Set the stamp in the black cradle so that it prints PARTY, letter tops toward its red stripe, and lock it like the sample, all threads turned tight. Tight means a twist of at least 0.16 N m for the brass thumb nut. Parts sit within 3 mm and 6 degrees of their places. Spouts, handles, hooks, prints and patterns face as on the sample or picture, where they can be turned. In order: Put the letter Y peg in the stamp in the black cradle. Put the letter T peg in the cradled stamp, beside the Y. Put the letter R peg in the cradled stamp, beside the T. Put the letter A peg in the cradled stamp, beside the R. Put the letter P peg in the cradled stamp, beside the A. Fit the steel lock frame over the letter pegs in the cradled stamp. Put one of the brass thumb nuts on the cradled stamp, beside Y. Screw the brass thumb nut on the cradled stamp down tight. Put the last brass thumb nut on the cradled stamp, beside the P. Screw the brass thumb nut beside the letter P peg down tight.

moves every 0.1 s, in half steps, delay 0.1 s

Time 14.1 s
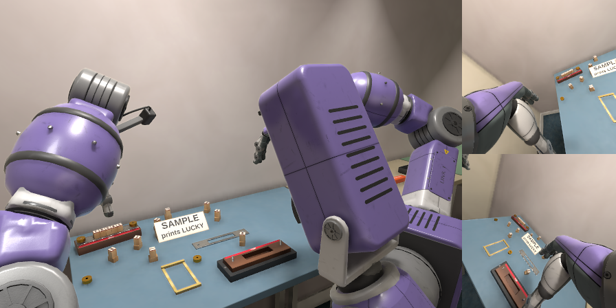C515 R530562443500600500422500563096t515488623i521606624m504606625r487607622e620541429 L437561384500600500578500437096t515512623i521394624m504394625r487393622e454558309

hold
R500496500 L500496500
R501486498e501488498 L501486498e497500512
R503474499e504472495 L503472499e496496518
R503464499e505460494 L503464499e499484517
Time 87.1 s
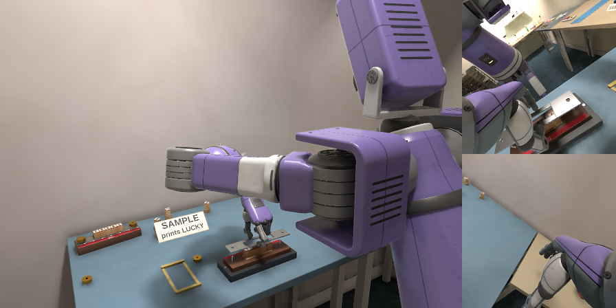C515 R616595521500600500451500587096t515488623i521606624m504606625r487607622e692561462 L517625452500600500451500587019t515477607i517431608m506455563r490456556e478556414

hold
hold
hold
L498500499498498504500
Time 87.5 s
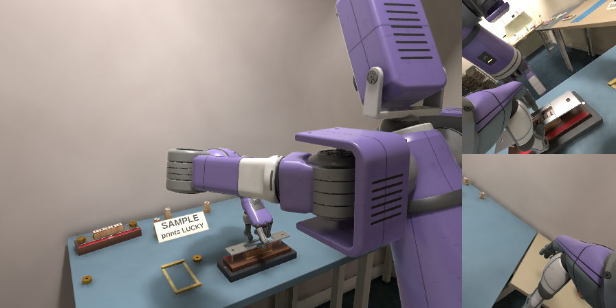C515 R616595521500600500451500587096t515488623i521606624m504606625r487607622e692561462 L518626452500600500451500587019t515477607i517431608m506455563r490456556e478557414

L498502499497494505500
L500504500
L500506500499498502500
L500508500
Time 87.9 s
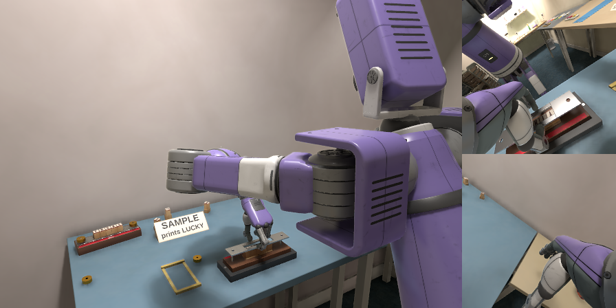C515 R616595521500600500451500587096t515488623i521606624m504606625r487607622e692561462 L517627452498600499449500586019t515477607i517431608m506455563r490456556e479557414

L500508500
L500508500
L500506500
hold
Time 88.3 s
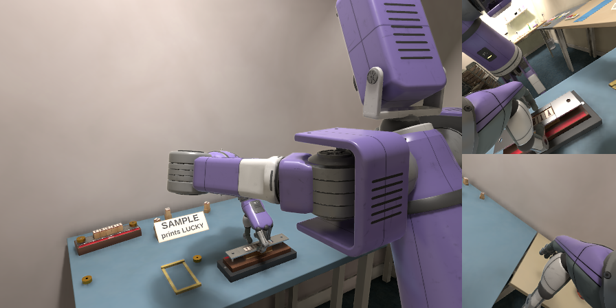C515 R616595521500600500451500587096t515488623i521606624m504606625r487607622e692561462 L517629452497600499449500586019t515477607i517431608m506455563r490456556e479558414

hold
L500506500
L500510500
L500514500t502489496e503500504
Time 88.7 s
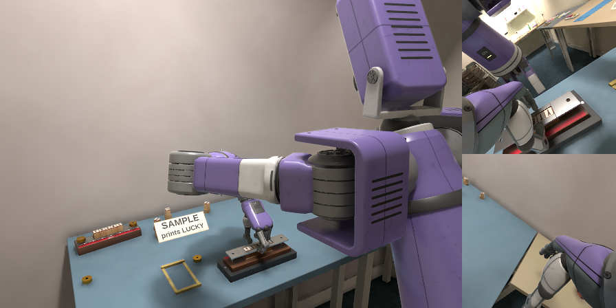C515 R616595521500600500451500587096t515488623i521606624m504606625r487607622e692561462 L517629452497600499448500586019t515477606i517430609m506455563r490456556e479558414

L499518497
L501520498
L500516500
L500510500
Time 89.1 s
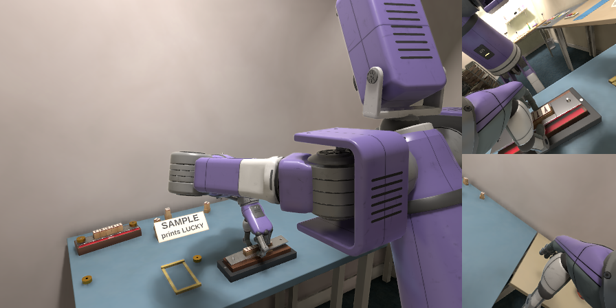C515 R616595521500600500451500587096t515488623i521606624m504606625r487607622e692561462 L517633452497600498449500586019t516477607i517431609m506455563r490456556e479559415

L500506500
hold
L500500500
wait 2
Lt500494498i501507497
Lt500500499i500501500
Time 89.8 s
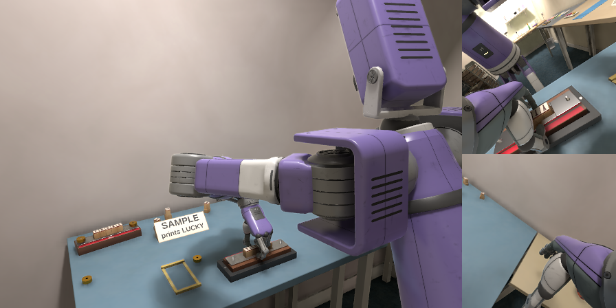C515 R616595521500600500451500587096t515488623i521606624m504606625r487607622e692561462 L517634452497600499449500586019t516477607i517431609m506455563r490456556e480560415

L500498500t500501500i500499500
L500496500t500502500i500498500
L500496500t500503500i500497500
L500496500t499506500i499493499m500501504r500502504
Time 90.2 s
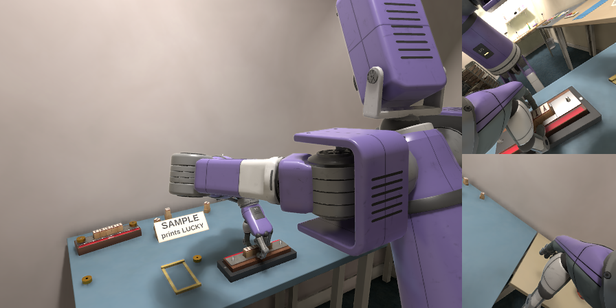C515 R616595521500600500451500587096t515488623i521606624m504606625r487607622e692561462 L517633452497600499449500586022t516479607i517429609m506455563r490456556e480560415

L500496500t499506501i499492499m500501506r500503506
L500490500i499494499m500500506r500503507
L500468500t500501500m500500506r500501506
L500446500m500500506r500500504
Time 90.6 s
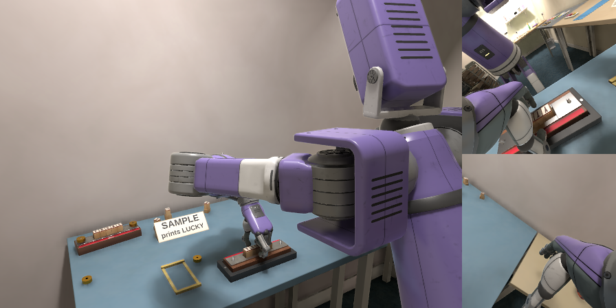C515 R616595521500600500451500587096t515488623i521606624m504606625r487607622e692561462 L517630452497600499449500586031t515485608i516422608m506456569r490460563e479558414

L500436500501500498500e491466491
L500438500502500496500r500500501e491464491
L498456499502500496500r500500501
L498476499
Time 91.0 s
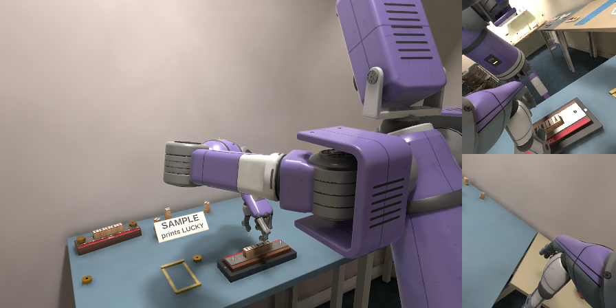C515 R616595521500600500451500587096t515488623i521606624m504606625r487607622e692561462 L517617451499600500449500586030t516484607i516421608m506456574r490460565e477552412

L500492500
hold
hold
L500500500501500498500t500501501i500499502m500500501
Lt501505508i501494510m499500512
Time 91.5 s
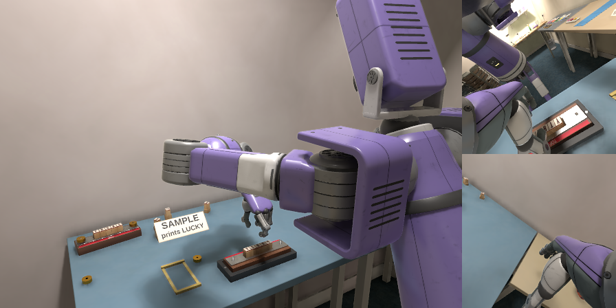C515 R616595521500600500451500587096t515488623i521606624m504606625r487607622e692561462 L517616451499600500449500586030t516484607i516421608m506456574r490460566e477551412

Lt502513515i502483516m499489533
Lt499522515i505478514m499459547
Lt499522508i506485507m501445538
Lt499514501i504495501m501451517
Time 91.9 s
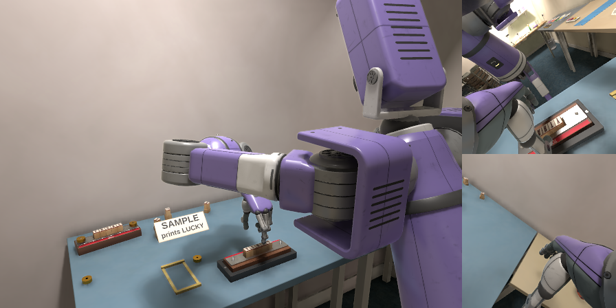C515 R616595521500600500451500587096t515488623i521606624m504606625r487607622e692561462 L517616451500600500449500586058t517497622i518403624m505445608r490460566e477551412

Lt499506498i504497499m501472502
Li502496499
Lt499502500
hold
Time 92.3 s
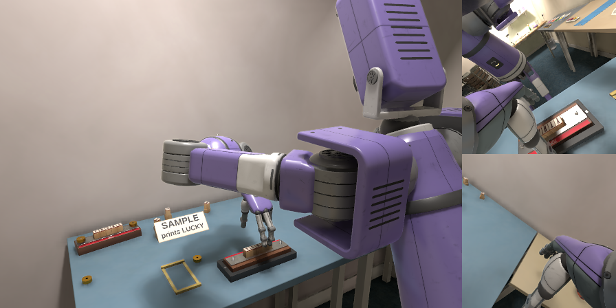C515 R616595521500600500451500587096t515488623i521606624m504606625r487607622e692561462 L517616451500600500449500586096t515511623i524394624m506395625r490460566e477551412

Lm500499500
Lt500492502i500502501m500503500
L494500499500496500500t500486501i500508501m500509500
L486500498500488500500t500484501i500512501m500513500
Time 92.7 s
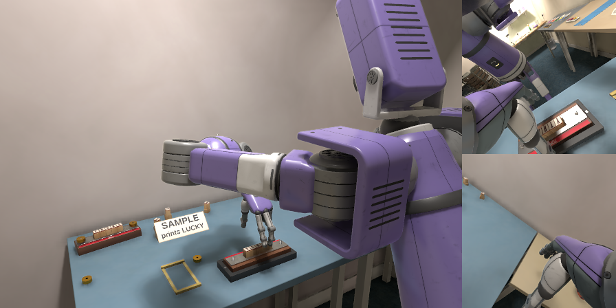C515 R616595521500600500451500587096t515488623i521606624m504606625r487607622e692561462 L517616451500600500448500585093t515506624i523397625m506398625r490460566e476551411

L463500494500468500500t500487500i500512500m500513500
L439500489500446500500t500488500i500511500m500512500
L416500485500426500500t500487500i500512500m500512500e464498417
L406500484500416500500t500489500i500512500m500512500e466496407
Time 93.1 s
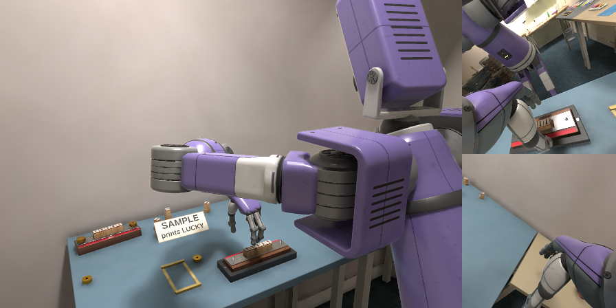C515 R616595521500600500451500587096t515488623i521606624m504606625r487607622e692561462 L505616449500600500420500560060t515489624i523413625m506414625r490460566e470552399

L398500483500412500500t500497500i500511500m500510500e473498403
L398502481500410500500t500498500i500505500m500505500e480500402
L402500483500412500500t500501500i501500500m501500500e487500414
L398500483500410500500t501493499i500503499m500502499r500500499e493500417
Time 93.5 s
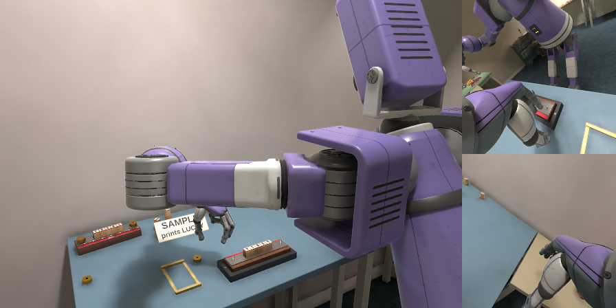C515 R616595521500600500451500587096t515488623i521606624m504606625r487607622e692561462 L482616445500600500400500495047t515484624i524422625m506423625r490460566e466551378

L401500484500412500500t500498500i500502500m500502500r500501500e498500424
L399500484500412500500t501494500i499504500m500504500r500500499e502498430
L398500481501412503500t500502501i500500501m500500501r500500501
L400500482501412503500
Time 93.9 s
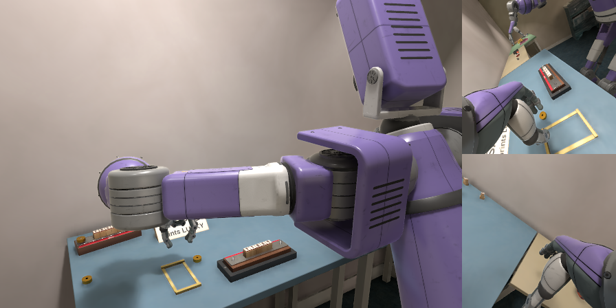C515 R616595521500600500451500587096t515488623i521606624m504606625r487607622e692561462 L459616442500600500426500433039t515479624i523425625m506425625r490460565e466551362

L402500483500412500500
L401500484500412500500t500501500
L401500484501412503500
L399500485501412503500
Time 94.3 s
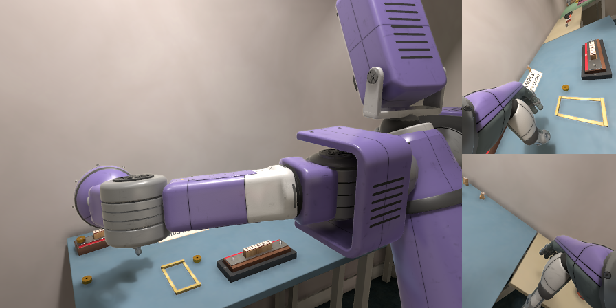C515 R616595521500600500451500587096t515488623i521606624m504606625r487607622e692561462 L437616438501600500485500401043t515482625i524424626m506424626r490460566e468551353

L400498486499412502500
L401500484499412502500e496490505
L405502486501416503500
L408504488501420503500
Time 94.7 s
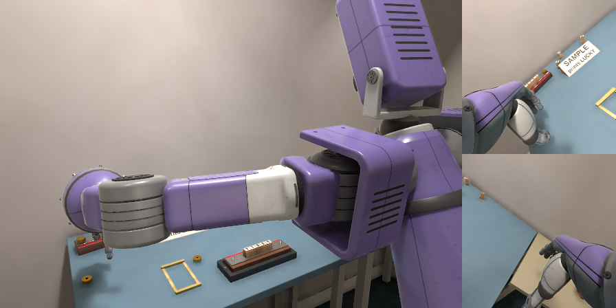C515 R616595521500600500451500587096t515488623i521606624m504606625r487607622e692561462 L418616434501600500543500410043t515482625i524424626m506424626r490460566e468550353

L429522491499436502500
L452542495499456502500
L474554499499476502500
L491558500
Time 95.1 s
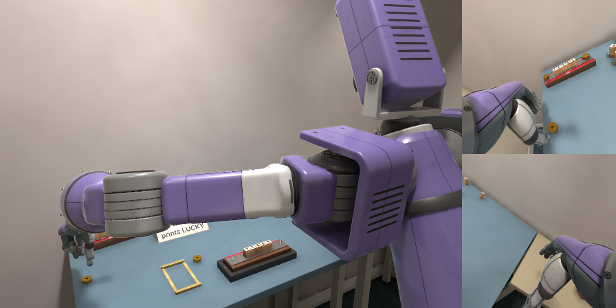C515 R616595521500600500451500587096t515488623i521606624m504606625r487607622e692561462 L404622432501600501577500436043t515482625i524424626m506424626r490460566e466551359

L499546502
L501526503497500501500
L502512501
hold
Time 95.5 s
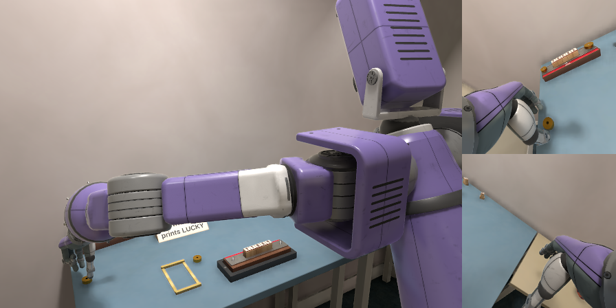C515 R616595521500600500451500587096t515488623i521606624m504606625r487607622e692561462 L403631432500600500578500437043t515482625i524424626m506424626r490460566e466554364

L500500500
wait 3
L502504501
L503508504t500497500i500503500m500503500
L503514504t500494499i500504499m500503499r500500499
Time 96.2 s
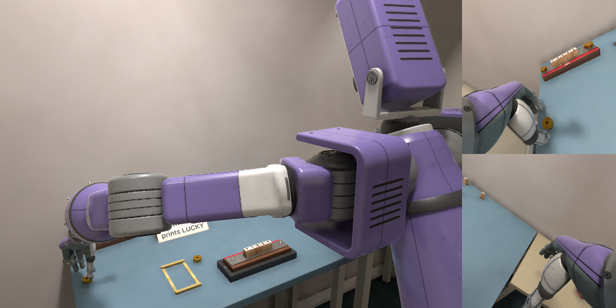C515 R616595521500600500451500587096t515488623i521606624m504606625r487607622e692561462 L404631432500600500578500437043t515482625i524424626m506424626r490460566e466554364

L502518501t500497500m500502500
L500520500i500501500m500501500
L500520500t500499500i500502500m500502500
L500516500t500496500i500504500m500505500r500500501
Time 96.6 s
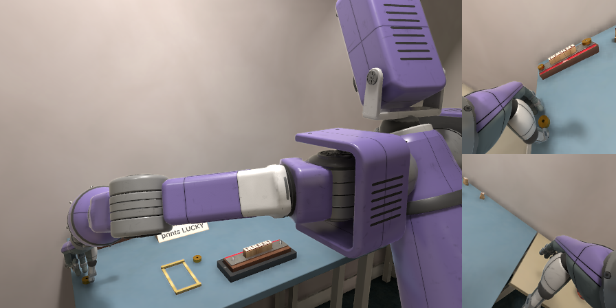C515 R616595521500600500451500587096t515488623i521606624m504606625r487607622e692561462 L404635433500600500578500437036t515478624i524428625m506427625r490460566e466555365

L500510500t500495500i500505500m500505500
Lt500495500i500505500m500505500
L500502500t500496500i500504500m500505500
Lt500496500i500505500m500505500
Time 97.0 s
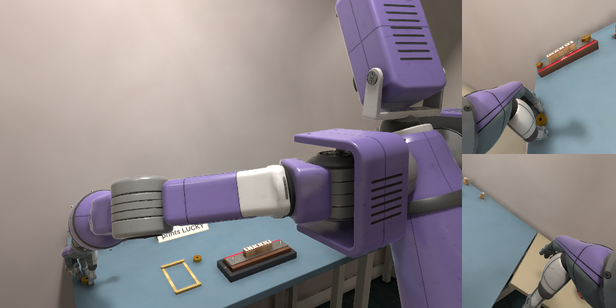C515 R616595521500600500451500587096t515488623i521606624m504606625r487607622e692561462 L404637433500600500578500437025t515473624i524433625m506433625r490460566e466556366

Lt500496500i500505500m500505500
Lt500495500i500505500m500505500
Lt500498500i500501500m500501500
Lt500491497i499503499m500503498r500500498
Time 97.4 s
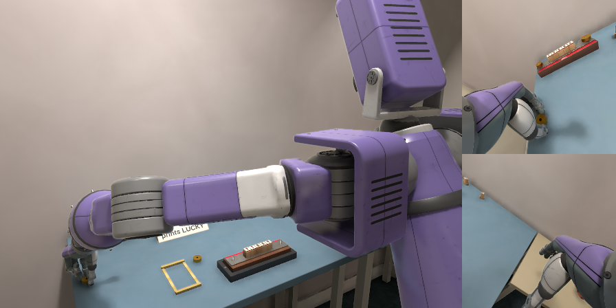C515 R616595521500600500451500587096t515488623i521606624m504606625r487607622e692561462 L404637433500600500578500437020t515472625i524438626m506437626r490460566e466556366

Lt501483494i499506497m500507496r500500497
Lt502479493i499509497m500510496
Lt502481494r500500497
L500498500i498509497r500500497
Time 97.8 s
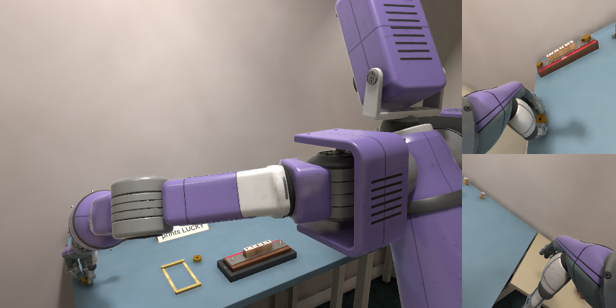C515 R616595521500600500451500587096t515488623i521606624m504606625r487607622e692561462 L404637433500600500578500437017t516469624i524438625m507436625r490460564e466556366

L500490500m499511496
L500478500i498509497r500500497
L500454500
L504432502r500499497e503470475
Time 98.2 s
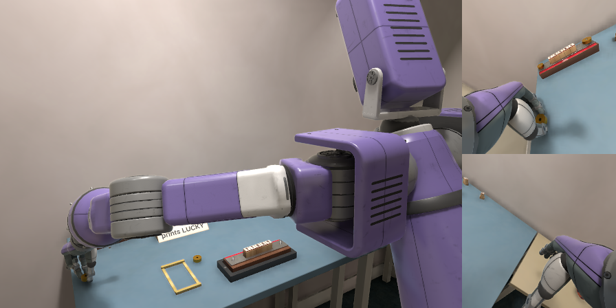C515 R616595521500600500451500587096t515488623i521606624m504606625r487607622e692561462 L404632433500600500578500437017t516470624i523438625m506437625r490460560e466554364

L515426501500498500500
L534438503500496500500
L565460504500492500500r500499498
L592482506500488500500
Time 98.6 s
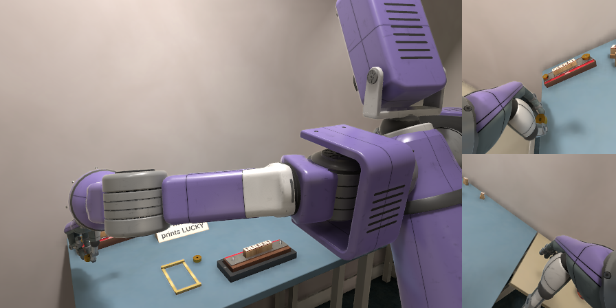C515 R616595521500600500451500587096t515488623i521606624m504606625r487607622e692561462 L412619433500600500580500440017t516470624i523438625m506437625r490458557e467550355

L609494507500486500500
L616500508501484498500
L620502508499484497500
L623502507499484497500
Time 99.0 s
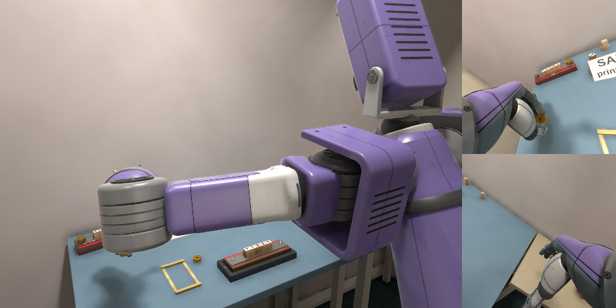C515 R616595521500600500451500587096t515488623i521606624m504606625r487607622e692561462 L437618435499600500586501450017t516470624i523438625m506437625r490458556e469550349

L620502508499484497500
L623502507498484499500e490494535
L621502506498484499500e489492552
L620502508499484497500e487494565
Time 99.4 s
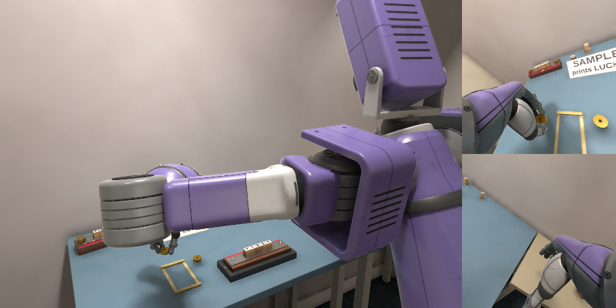C515 R616595521500600500451500587096t515488623i521606624m504606625r487607622e692561462 L464618436499600501592501461017t516470624i523438625m506437625r490458556e467550355

L620504508499486497500e489498583
L623504507498486499500
L614502507498486499500
L603504506498486499500
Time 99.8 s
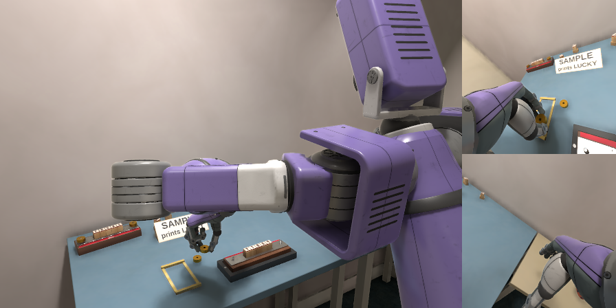C515 R616595521500600500451500587096t515488623i521606624m504606625r487607622e692561462 L486618437499600501595501470017t516470624i523438625m506437625r490458556e466550369

L573510504497490496500e511510585
L543516503497494496500t500481494r500499500e510508553
L520518500e507510528
L507518499e502510510
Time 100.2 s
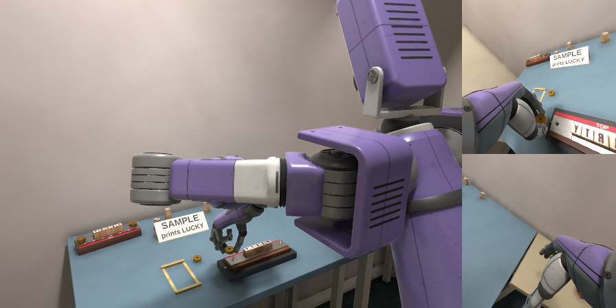C515 R616595521500600500451500587096t515488623i521606624m504606625r487607622e692561462 L500621438500600500597500477017t515469624i523438625m506437625r490457556e468553389

L500512500
hold
hold
hold
L502500505
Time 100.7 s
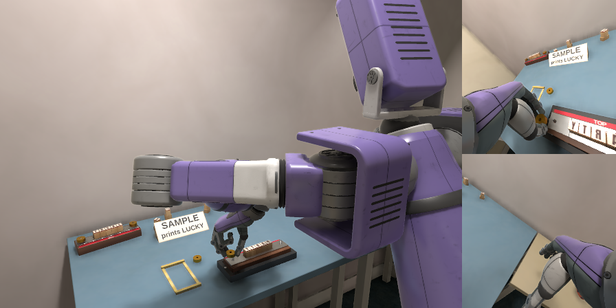C515 R616595521500600500451500587096t515488623i521606624m504606625r487607622e692561462 L500622438500600500597500476017t515469624i523438625m506437626r490457556e468553389

L505502513
L507504519
L506506520
L504508515
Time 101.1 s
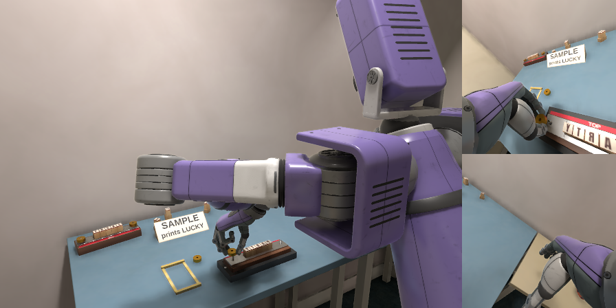C515 R616595521500600500451500587096t515488623i521606624m504606625r487607622e692561462 L502623442500600500597500476017t515469624i523438625m506437626r490457556e469554393

L501510507
L501510503
L500508500
L500506500
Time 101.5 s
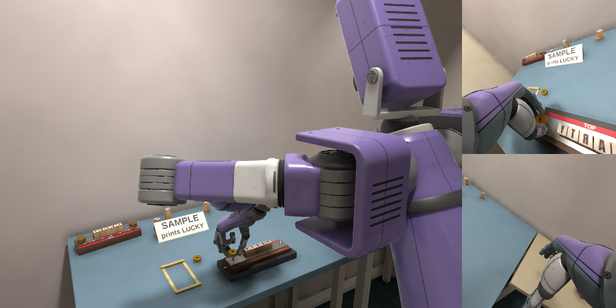C515 R616595521500600500451500587096t515488623i521606624m504606625r487607622e692561462 L502625443500600500597500476017t515469624i523438625m506437626r490457556e469555394

L500506500502500501500
L500506500
L500504500
hold
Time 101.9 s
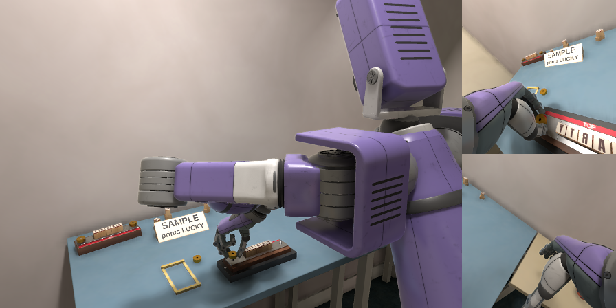C515 R616595521500600500451500587096t515488623i521606624m504606625r487607622e692561462 L502626443500600500597500476017t515469624i523438625m506437626r490457556e469556394

hold
hold
L500504500
L501506498t502481494i499508498m499511495
L501506498
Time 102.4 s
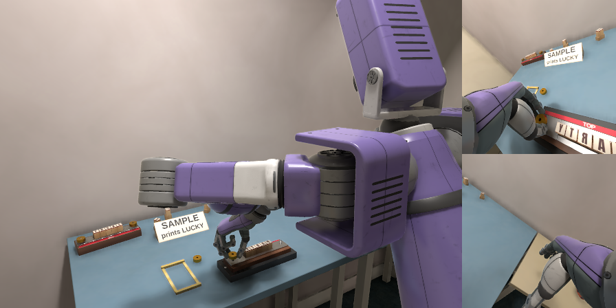C515 R616595521500600500451500587096t515488623i521606624m504606625r487607622e692561462 L502627443500600501597500477017t515469624i524438625m506437626r490457556e469557394

L501504498500504500500
L499502497500516500500
L499500497498536499500e492486470
L498502499498566499500
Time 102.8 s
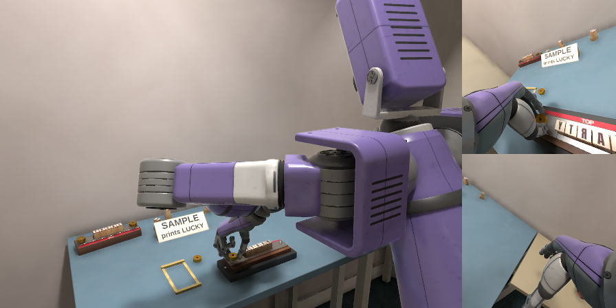C515 R616595521500600500451500587096t515488623i521606624m504606625r487607622e692561462 L502627443500600500593500464017t517469624i524438625m505438625r490457556e468556391

L498500499500594500500e482472401
L501500498500606500500
L501500498500610500500t498481494e497494370
L499500497500600500500
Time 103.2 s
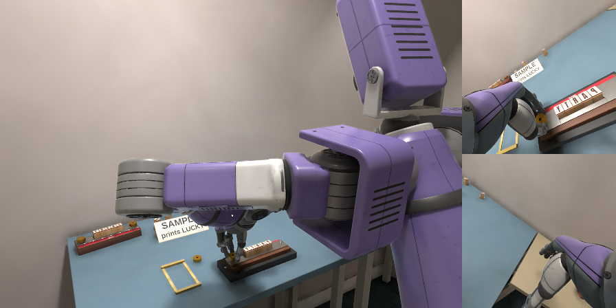C515 R616595521500600500451500587096t515488623i521606624m504606625r487607622e692561462 L502627443500600499543499410016t517469624i524438625m505438625r490457556e466552368

L499502497501596498500
L501502498501582498500e504480462
L499500497501566498500
L498500499501560498500
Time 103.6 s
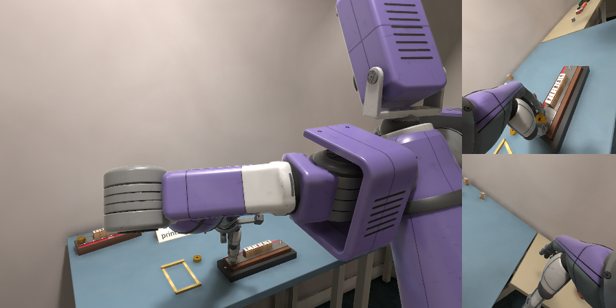C515 R616595521500600500451500587096t515488623i521606624m504606625r487607622e692561462 L502628443500600499482499402016t515469624i524438625m505437625r490457556e467548358

L500500500501554498500
L498500499500556500500e498488519
L498500499500556500500e498502514
L500500500500558500500e498520514
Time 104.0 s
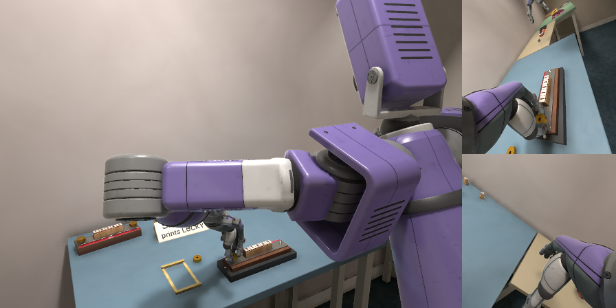C515 R616595521500600500451500587096t515488623i521606624m504606625r487607622e692561462 L502628443500600500448499415016t515469624i524438625m505437625r490457556e466546360

L500500500500560500500
L500500500500578500500e497522545
L502500501500596500500
L502500501501608498500
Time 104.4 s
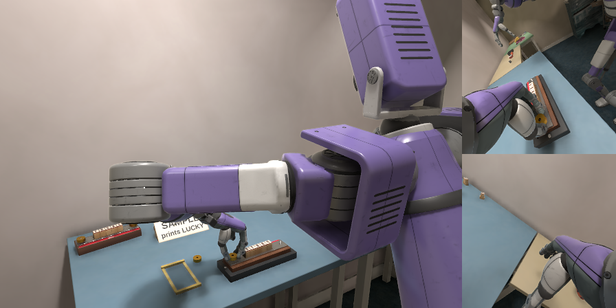C515 R616595521500600500451500587096t515488623i521606624m504606625r487607622e692561462 L501628443500600500407499463016t515469624i524438625m505437625r490457556e466551371

L502500501500608500500e506506596
L502500501500608500500
L502500501499610502500e519498600
L500500500499610502500
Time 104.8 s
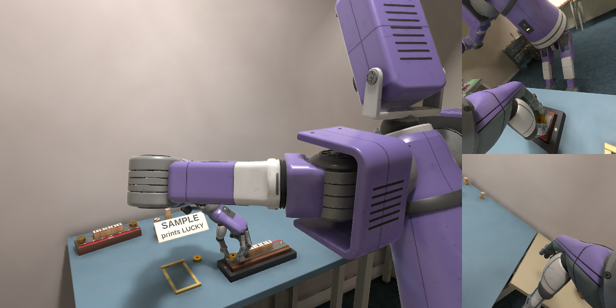C515 R616595521500600500451500587096t515488623i521606624m504606625r487607622e692561462 L502628443501600500409500542017t515470624i524439625m505438625r490457556e468552391

L500500500499610502500e527492583
L501500498501608503500
L501500498501608503500e526486558
L501500498499610502500e527476555
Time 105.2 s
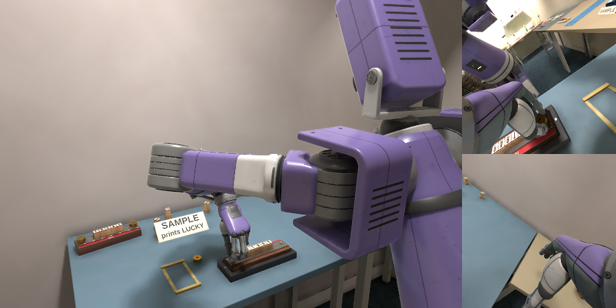C515 R616595521500600500451500587096t515488623i521606624m504606625r487607622e692561462 L502628443501600501469500595017t515470625i524439625m505438625r490457556e473551406

L501500498499606502500t500484495i499506498m501507497
L501500498499584502500t500494498i500502499m500503499e515482525
L501500498501554503500t499500500i500499500m500499500
L501500498501528503500t499501500i500499500
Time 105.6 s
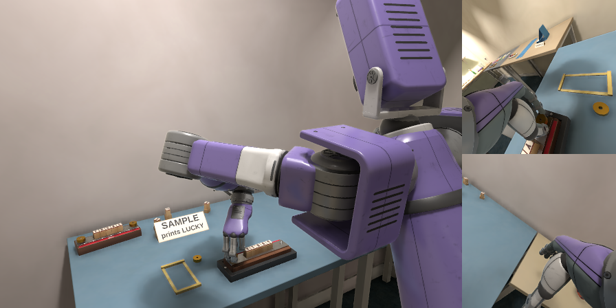C515 R616595521500600500451500587096t515488623i521606624m504606625r487607622e692561462 L502628443500600500530500596019t517472625i524438625m505438625r490457556e477547413

Lt499501500i500498500m500498500
Lt499502500i500498500m500497500
L498500499t499504500i500494500m500494500r500500501
Lt498504499r500502505
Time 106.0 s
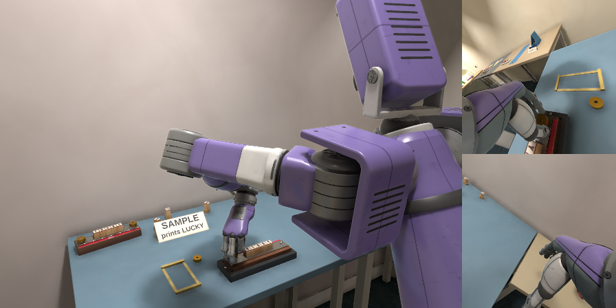C515 R616595521500600500451500587096t515488623i521606624m504606625r487607622e692561462 L502627443500600500533500594025t516475625i524435625m505434625r490457556e477547413

Lr500503506
Lt499500499m501498500r500502507
L497500501t500499500r500501505
hold
